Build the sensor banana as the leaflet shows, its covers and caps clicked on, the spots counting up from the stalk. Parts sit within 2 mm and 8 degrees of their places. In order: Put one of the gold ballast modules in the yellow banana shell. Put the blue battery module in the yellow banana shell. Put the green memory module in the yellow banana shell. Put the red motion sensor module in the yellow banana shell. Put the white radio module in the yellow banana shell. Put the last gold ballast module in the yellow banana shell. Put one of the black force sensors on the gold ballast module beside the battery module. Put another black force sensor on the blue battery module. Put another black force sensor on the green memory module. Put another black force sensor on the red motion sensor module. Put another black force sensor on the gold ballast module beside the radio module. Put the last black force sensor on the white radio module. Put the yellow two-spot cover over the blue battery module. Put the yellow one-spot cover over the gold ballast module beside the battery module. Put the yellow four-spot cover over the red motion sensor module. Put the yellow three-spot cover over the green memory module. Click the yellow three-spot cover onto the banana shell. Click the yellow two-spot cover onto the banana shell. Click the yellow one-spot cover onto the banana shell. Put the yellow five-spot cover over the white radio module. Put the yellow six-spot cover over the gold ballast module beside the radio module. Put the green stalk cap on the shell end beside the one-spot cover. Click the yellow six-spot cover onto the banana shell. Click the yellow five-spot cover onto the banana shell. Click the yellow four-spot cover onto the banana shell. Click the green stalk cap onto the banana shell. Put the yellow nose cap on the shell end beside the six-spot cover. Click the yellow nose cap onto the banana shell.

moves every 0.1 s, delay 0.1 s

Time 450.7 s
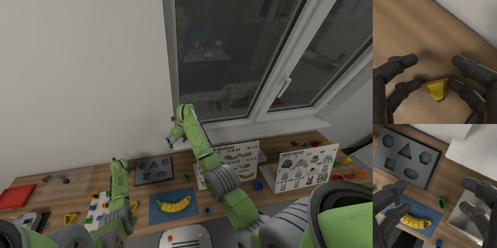C546 R486651357477597508580514559069t518458647i518543647m482542646r482457646e531609284 L385721343465588531566500575043t518529647i518470646m482474645r482526645e440641258

L501500498t500495500i500505500m500499501r500502501
Lm500498501
Lt500496500i500505500r500502501
Lt500498499m500504499r500497500
Lt500494498i500507498m500510498r500491498
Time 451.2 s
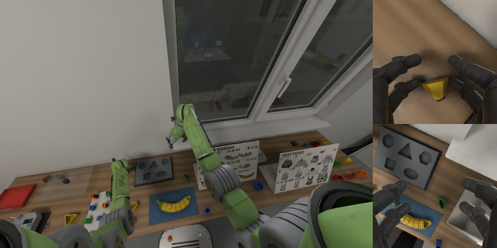C546 R486651357477597508580514559069t518458647i518543647m482542646r482457646e531609284 L385722343464588530564500577031t518523646i518476646m482473646r482527646e440641258

Lt501500500i500501500m500500501r500500501
Lt501500500i500502500m500501500r500498500
Lt500497500i500505499m500507499r500493499
Lt500496499i500506498m500508498r500492498
Lt500495499i500506498m500508498r500491498
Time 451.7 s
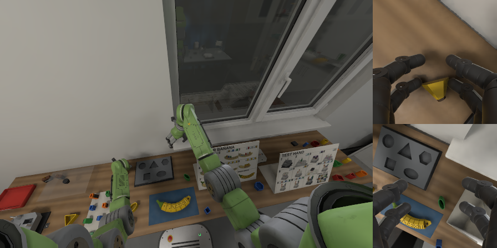C546 R486651357477597508580514559069t518458647i518543647m482542646r482457646e531609284 L385722343464588530564500577020t519519645i518483645m482475646r482526646e440641258

Lt500504501i500495502m500502500r500497500
Lm500503500r500496500
L501497499500499500500
L501495499m500504500r500495500
L501490500m500505500
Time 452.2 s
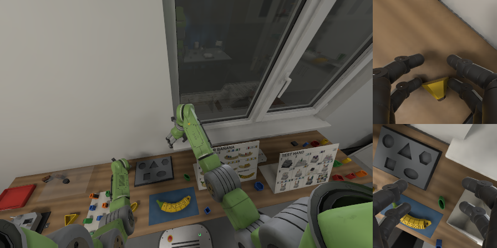C546 R486651357477597508580514559069t518458647i518543647m482542646r482457646e531609284 L385721343464588530563500578029t519523646i518478647m482474647r482526647e440641258

L500484499i500499500r500494499
L501481498m500506499
L501480499r500493498
L501482500m500506499
L500486500m500507498r500492498
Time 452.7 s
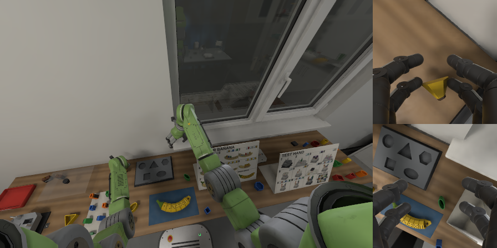C546 R486651357477597508580514559069t518458647i518543647m482542646r482457646e531609284 L385711343464588530563500578030t519523646i518477647m482475647r482525647e441641256

L500492499
Lm500508498r500492498
hold
Lm500499500r500500499
Lm500496501r500504501
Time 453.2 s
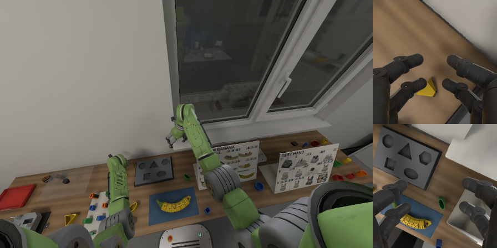C546 R486651357477597508580514559069t518458647i518543647m482542646r482457646e531609284 L385710342464588530563500578030t519523646i518477647m482481646r482518645e441641255

hold
Lr500503501
hold
Lm500499500
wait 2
L500499499501497500500t500505500i500495500m500495500r500505500
L500499497501493500500t500510500i500490500m500490500r500510500
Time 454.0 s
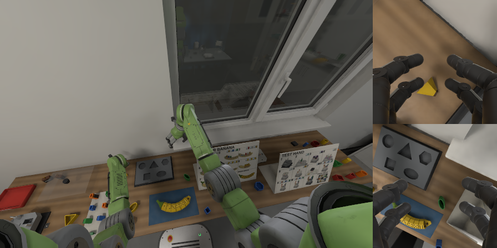C546 R486651357477597508580514559069t518458647i518543647m482542646r482457646e531609284 L385710342463588529562499579032t519524646i518476647m482476647r482523647e441641256

L500500496500489500500t500510500i500490500m500490500r500511500
L500500495500485500500r500507500
L500500494500483501500
L500500494500483501500
L500500494500482500500
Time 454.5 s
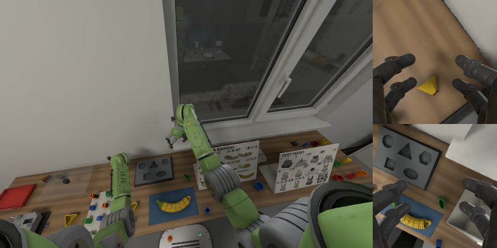C546 R486651357477597508580514559069t518458647i518543647m482542646r482457646e531609284 L384710340456588519538499593051t519534646i518466647m482466647r482533647e441640258

L500501493500482500500
L500502493500482501500
L500503493500482501500
L500505493500482501500
L500508493500482500500
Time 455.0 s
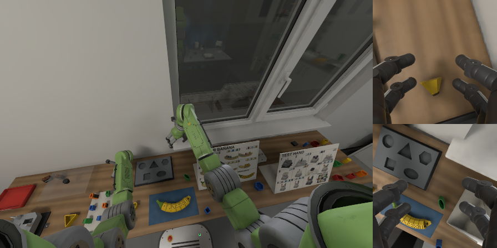C546 R486651357477597508580514559069t518458647i518543647m482542646r482457646e531609284 L383712336452587503504499600052t519534646i518466647m482466647r482533647e440639264

L501514495500486500500
L501518497500490500500
L501517498500494500500
L501511499
L501505499
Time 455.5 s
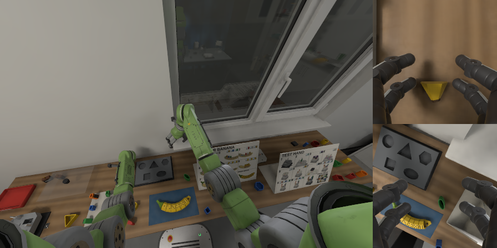C546 R486651357477597508580514559069t518458647i518543647m482542646r482457646e531609284 L383721334452587494487499599052t519534646i518466647m482466647r482533647e438637270

L501501499500500500500
hold
hold
Lt500497500i500503500m500503500r500497500
L501499499500499500500t500492500i500509500m500509500r500492500
Lt500499500i500503500m500502500r500498500
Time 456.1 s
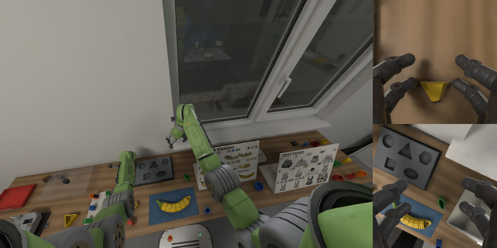C546 R486651357477597508580514559069t518458647i518543647m482542646r482457646e531609284 L383721334452587494487499599049t519532646i518468647m482468647r482532647e438636271

Lt500495499i500508498m500508498r500492498
Lt500496500i500504500m500504500r500496500
Li500505500m500501500r500499500
Lt500496501m500499501r500501501
Lt500499500i500503499m500505499r500495499
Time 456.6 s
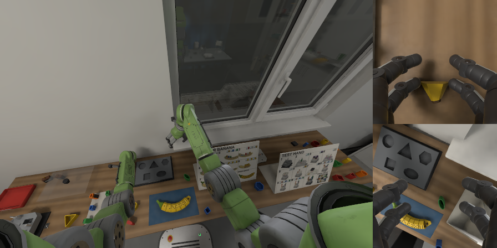C546 R486651357477597508580514559069t518458647i518543647m482542646r482457646e531609284 L384721334452587494486499599033t519525646i518476646m482472647r482528647e438636271

L501497499t500497499i500506498m500510498r500491498
L501495499i500506498
L501491499t500495499i500507499m500511498r500489498
L501487499
L500484499i500502500
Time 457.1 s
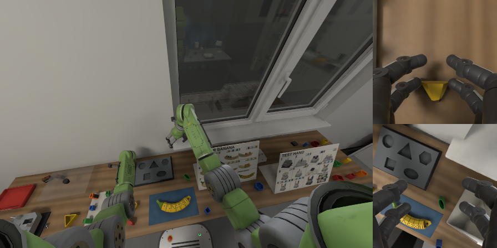C546 R486651357477597508580514559069t518458647i518543647m482542646r482457646e531609284 L384719334452588494486499599020t519520646i518484645m482474647r482527647e439637269

L500484499t500504501i500492502m500504500r500495500
L500486500i500492502
L501492499m500506499r500494499
L501495499r500493499
L501498499m500508498r500492498
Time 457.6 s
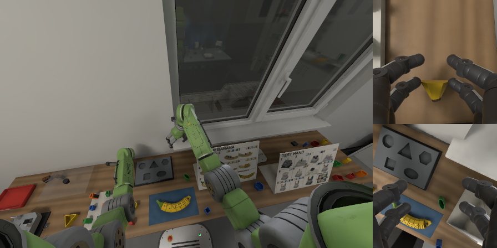C546 R486651357477597508580514559069t518458647i518543647m482542646r482457646e531609284 L383713334452588494486499599029t519523646i518478646m482473648r482527648e439637268

hold
Lm500509498r500491498
Lm500510498r500490498
L506497497500499500500m500510497
L513495495500498499500m500511497r500489497
L520493494500498499500m500512497
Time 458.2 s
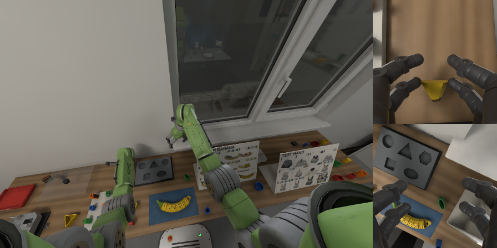C546 R486651357477597508580514559069t518458647i518543647m482542646r482457646e531609284 L385712333452588493485500599030t519523646i518478646m482474647r482526648e440637267

L525492493500498499500m500512497r500488497
L530492490500497499500
L534491488500497499500m500513496r500487496
L538492487500498499500m500514496r500486496
L540493485500498499500
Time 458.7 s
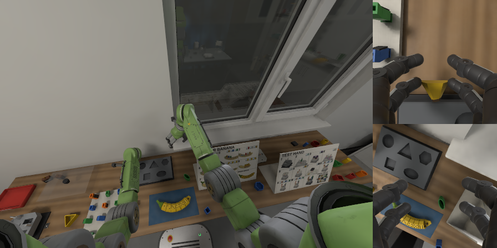C546 R486651357477597508580514559069t518458647i518543647m482542646r482457646e531609284 L401708329454589492481499598030t519523646i518477646m482474647r482526647e446640258

L541494483500498499500m500515496r500485496
L543494482500498499500r500485495
L544496482m500516495r500484495
L544497481499499499500
L544498480499498499500m500517495r500483495
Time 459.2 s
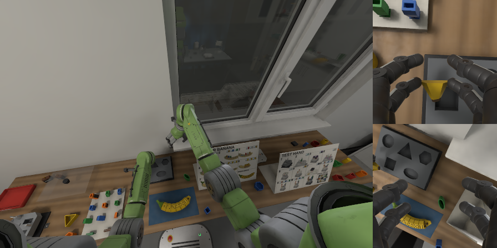C546 R486651358477597508580514559069t518458647i518543647m482542646r482457646e531609284 L424705320455589491478499598030t519523646i518477646m482474647r482526647e451641248

L544498481500498499500m500518495
L545498482500497499500r500482494
L545499483499496499500m500519494
L546500485499494499500r500481494
L547500488500491499500m500520494
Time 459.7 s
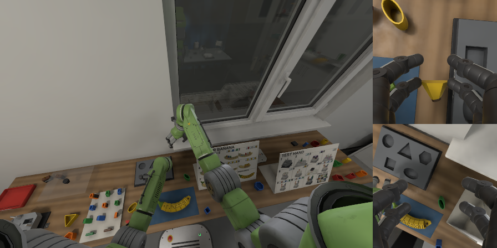C546 R486651358477597508580514559069t518458647i518543647m482542646r482457646e531609284 L448704311456589489473499596030t519523646i518477646m482474647r482526647e454641244

L548500489500488499500r500481494
L548500488499486499500m500521493r500480493
L547498487499485499500
L546497485500484499500m500522493r500479493
L545496483500485499500
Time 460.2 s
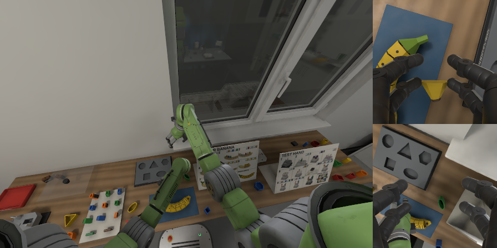C546 R486651358477597508580514559069t518458647i518543647m482542646r482457646e531609284 L474704304460589479451499587030t519523646i518477646m482474647r482525647e461639251

L544496482499485499500m500523493r500479493
L540499483499486499500r500478493e514495509
L535502485500488499500m500524492e513495508
L528506488500490499500r500477492
L521509491500493499500m500524492
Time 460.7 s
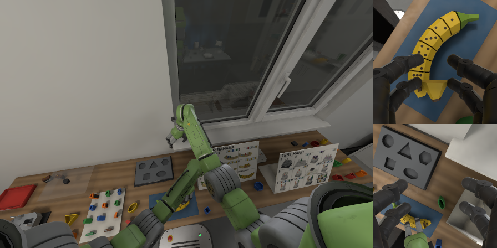C546 R486651358477597508580514559069t518458647i518543647m482542646r482457646e531609284 L495704295467590470432499573030t519523646i518477646m482474647r482526647e468638255

L513511494500495499500m500525491r500476492
L506510497
L502506499500499499500
L500501499m500526491r500475491
hold
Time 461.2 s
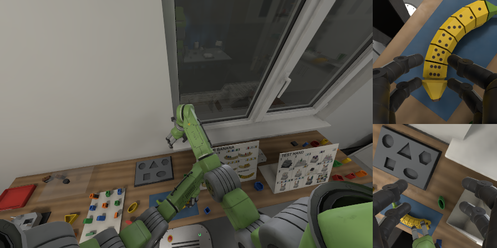C546 R486651358477597508580514559069t518458647i518543647m482542646r482457646e531609284 L500709293469590468427499569030t519523646i518477646m482475647r482525647e470639256

Lm500527490r500474491
hold
hold
L499500499r500473490
L498500499m500528489
Lr500472490
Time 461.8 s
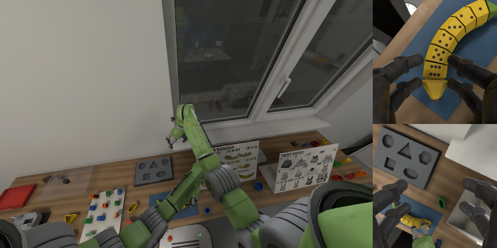C546 R486651358477597508580514559069t518458647i518543647m482542646r482457646e531609284 L500709293470590468427500568030t519523646i518477646m482475647r482525647e469639256

hold
L500500499m500529489
Lr500471489
L501500499
L502502500501499501500m500530488
L502505500r500470489
L501509500
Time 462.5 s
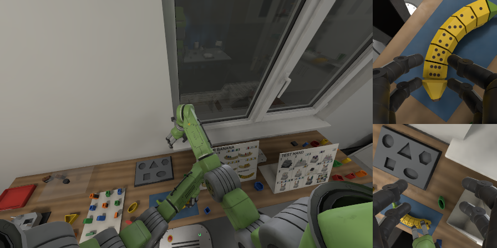C546 R486651358477597508580514559069t518458647i518543647m482542646r482457646e531609284 L500710293469590468427498568030t519523646i518477646m482475647r482525647e470639256

L500511499
L500510499m500531487r500469488
L499509499
L499508499
L500505499t500506500i500493500m500526489r500475489
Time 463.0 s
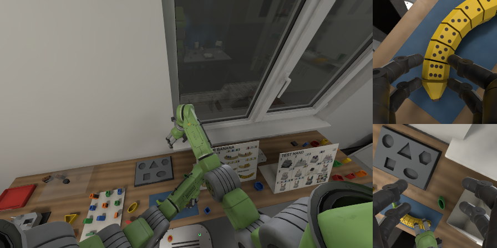C546 R486651358477597508580514559069t518458647i518543647m482542646r482457646e531609284 L500716293469590468427498568030t519523646i518477646m482475647r482525647e471640257

Lt500509500i500491500m500522490r500478490
Li500492500m500520490r500480491
Lm500519491r500480492
Lm500518492r500481492
Lm500517494r500482493
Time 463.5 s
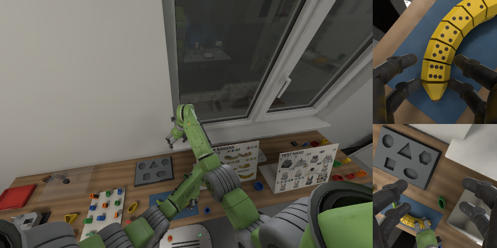C546 R486651358477597508580514559069t518458647i518543647m482542646r482457646e531609284 L500717293469590468427498568047t519532646i518469647m482475645r482526646e471640257

L500499499m500516495r500484494
Lm500514496r500485495
Lm500513496r500486495
Lm500512497r500487496
Lm500511497r500488496
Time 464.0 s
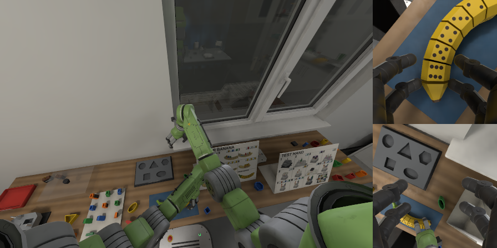C546 R486651358477597508580514559069t518458647i518543647m482542646r482457646e531609284 L500717293469590468427498568048t519532646i518468647m482475645r482526645e471640257

Lm500510498r500489497
Lm500508498r500490497
Lm500507499r500491498
Lm500506499r500492498
Lm500505499r500493498
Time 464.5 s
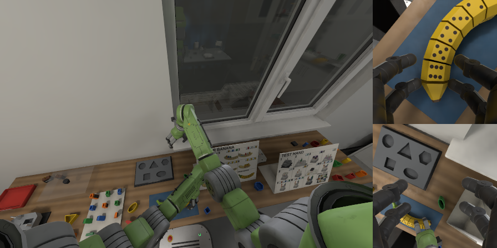C546 R486651358477597508580514559069t518458647i518543647m482542646r482457646e531609284 L500717293469590468427498568048t519532646i518468647m482474645r482526645e471640257

Lm500505499r500494499
Lm500504499r500495499
Lm500502500r500496500
Lm500501500r500497500
Lr500498500
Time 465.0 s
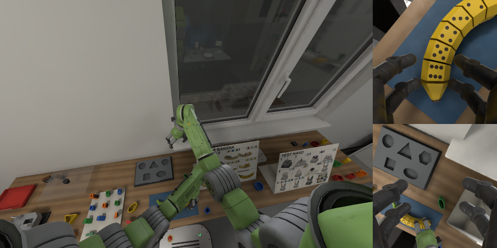C546 R486651358477597508580514559069t518458647i518543647m482542646r482457646e531609284 L500716293469590468427498568048t519532646i518468647m482473646r482527646e471640257

Lm500500501
Lm500499500r500499500
Lm500498500r500501500
Lm500498500
Lm500497500r500502500
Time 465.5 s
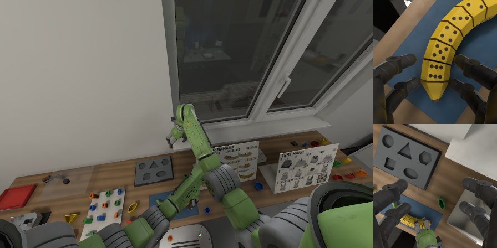C546 R486651358477597508580514559069t518458647i518543647m482542646r482457646e531609284 L500716293469590468427498568048t519532646i518468647m482471646r482528646e471640257

Lm500497500r500503500
Lr500503500
hold
L500495499
L500488499
L501484501t500495500i500505500m500504500r500496500
